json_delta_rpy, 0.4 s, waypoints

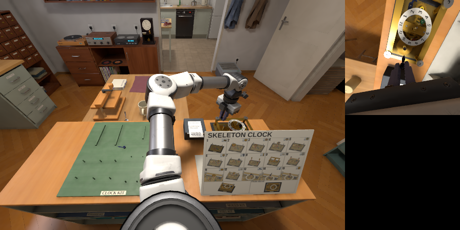R 747 -295 134, 0 1 -100, -87 -49 0, 12. Base. Camera 251 -2 662, 70 -2 -71, -3 -100 0

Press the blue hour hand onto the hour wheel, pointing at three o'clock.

{"arm": {"position": {"x": -6.7, "y": -85.2, "z": 0.8}, "rotation": {"roll": -0.2, "pitch": -0.1, "yaw": -7.6}, "grip": 0.00}, "base": {"forward": 0.0, "left": -0.2, "turn_left": 0.0}}
